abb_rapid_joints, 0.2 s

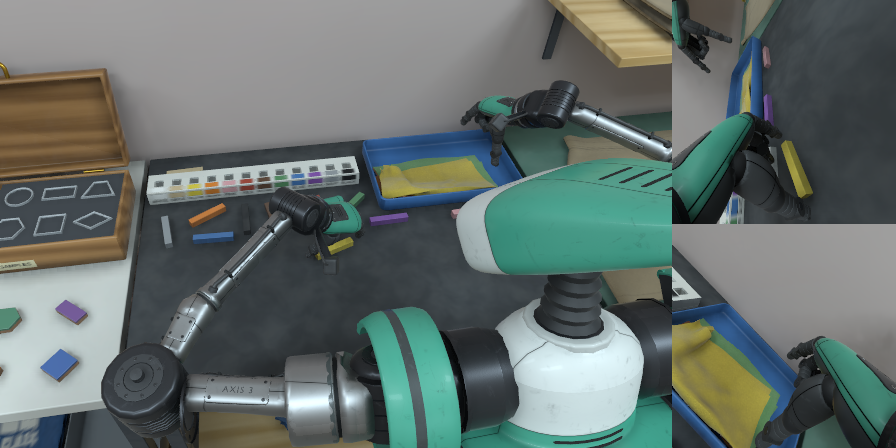R joints 114 50 -77 106 63 -67 44, 652 -120 919, 21 6 -98, 94 26 22, 72, tips 15 -12 123, 15 106 124, 6 43 74, -10 40 66, -21 39 60. L joints 79 83 -52 130 92 -56 -32, 500 212 826, 33 11 -94, -32 95 0, 64, tips 14 7 124, 15 -100 125, 6 -43 74, -10 -41 66, -22 -39 59. Torso joints 92. Base. Camera -183 343 1593, 69 -13 -72, -18 -98 1
T_ROB_R: MoveAbsJ [113.8,49.5,-77.4,105.6,62.9,-66.5,44.5], vmax, fine, tool0;
T_ROB_R: g_MoveTo 71.8;
T_ROB_R: Set_thumb [15.2,-12.2,123.0];
T_ROB_R: Set_index [15.5,105.7,123.6];
T_ROB_R: Set_middle [6.0,43.4,74.2];
T_ROB_R: Set_ring [-10.3,40.1,65.8];
T_ROB_R: Set_little [-21.4,39.1,59.9];
T_ROB_L: MoveAbsJ [79.4,82.8,-52.4,130.1,91.9,-56.0,-32.3], vmax, fine, tool0;
T_ROB_L: g_MoveTo 64.1;
T_ROB_L: Set_thumb [14.4,7.3,124.1];
T_ROB_L: Set_index [14.8,-100.2,125.3];
T_ROB_L: Set_middle [6.4,-43.3,73.9];
T_ROB_L: Set_ring [-9.8,-40.5,65.8];
T_ROB_L: Set_little [-21.6,-39.5,58.9];
Set_torso [91.9];
Set_base [0.0,0.0,0.0];

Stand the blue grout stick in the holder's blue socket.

T_ROB_R: g_MoveTo 71.3;
T_ROB_R: Set_thumb [15.1,-12.3,123.2];
T_ROB_R: Set_index [15.5,106.4,123.6];
T_ROB_R: Set_middle [6.6,43.1,74.4];
T_ROB_R: Set_ring [-10.3,39.8,66.3];
T_ROB_R: Set_little [-21.1,39.2,59.8];
T_ROB_L: MoveAbsJ [80.7,82.4,-51.1,129.7,93.4,-58.0,-32.0], vmax, fine, tool0;
T_ROB_L: g_MoveTo 64.4;
T_ROB_L: Set_thumb [14.5,6.8,124.1];
T_ROB_L: Set_index [14.9,-99.8,125.3];
T_ROB_L: Set_middle [6.4,-43.3,74.0];
T_ROB_L: Set_ring [-9.8,-40.7,65.5];
T_ROB_L: Set_little [-21.4,-39.5,59.1];
Set_base [0.2,0.0,0.0];
